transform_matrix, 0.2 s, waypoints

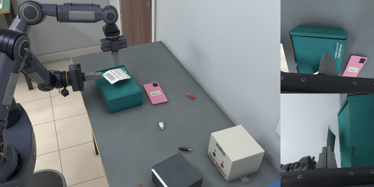R 502 71 127, 99 -17 0, 0 0 -100, 0. L 599 149 118, 0 -17 -98, 100 3 0, 0. Base. Camera 347 -945 810, 25 75 -61, 94 -33 -2
right matrix: -0.170 -0.002 0.985 0.502 -0.985 -0.002 -0.170 0.071 0.003 -1.000 -0.002 0.127; gripper: 0.000
left matrix: -0.031 1.000 0.001 0.599 0.984 0.031 -0.174 0.149 -0.174 -0.005 -0.985 0.118; gripper: 0.000
base: 0.000 0.000 0.000

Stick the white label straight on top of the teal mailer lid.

right matrix: -0.289 -0.004 0.957 0.508 -0.957 -0.003 -0.289 0.085 0.004 -1.000 -0.003 0.126
left matrix: -0.047 0.999 0.010 0.612 0.984 0.048 -0.171 0.147 -0.171 0.002 -0.985 0.124
